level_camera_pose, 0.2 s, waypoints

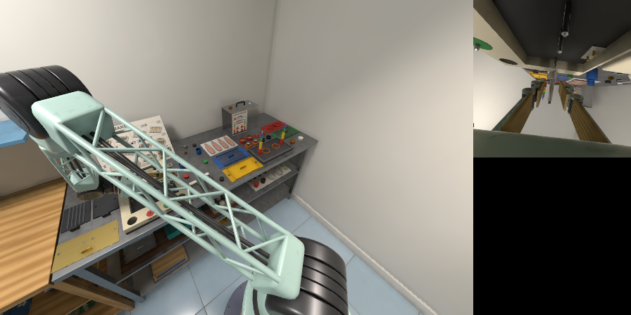R -353 648 603, 77 37 52, -56 0 83, 40. Base. Camera 743, 0 64 76, 100 0 0
R412662401577537552444500583040 B500500500

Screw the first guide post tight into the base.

R413662401567558546444500583040
